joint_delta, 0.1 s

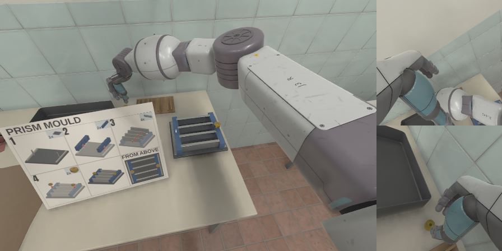R joints 114 4 -107 59 89 -39 15, 894 209 74, -1 1 -100, 72 69 0, 36, tips 21 30 153, 30 86 155, 6 87 154. L joints 130 16 -59 96 69 -115 69, 664 -72 588, 0 0 -100, -100 0 0, 119, tips 22 14 152, 30 -130 154, 6 -130 154. Torso joints 460. Base. Head -11 49. Camera 203 -16 575, 65 -13 -75, -20 -98 0

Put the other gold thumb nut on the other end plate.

R494497493494501509499499t500500500m500500500 L499500500500500501500500 B500500500 E500500
